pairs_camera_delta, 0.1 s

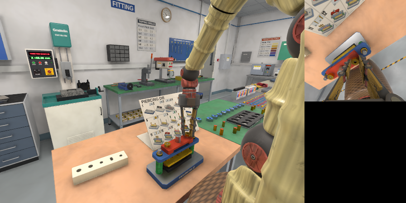R 171 143 661, -1 100 9, 100 1 3, 26. Base. Camera 496, 1 -96 -29

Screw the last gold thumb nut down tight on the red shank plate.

position x=+0 y=+0 z=+0 grip=+15 | base forward=+0 left=+0 turn_left=+0.0
